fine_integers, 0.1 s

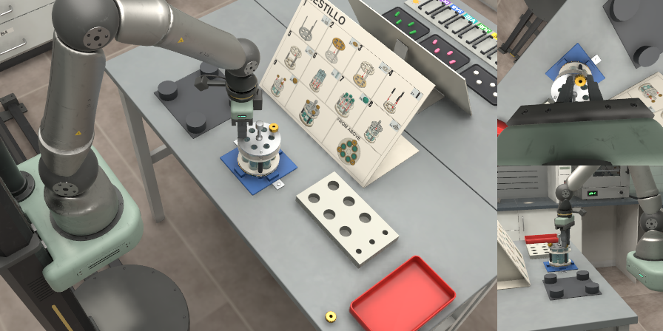R 428 -65 969, 0 0 -100, 58 82 0, 26. Base. Camera -67 -767 2004, 35 47 -81, 81 -59 0
42781,-6518,96876,9509,29941,43,2562,0,0,0

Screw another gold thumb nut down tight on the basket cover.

42796,-6525,96884,6786,30676,24,0,2,7,0
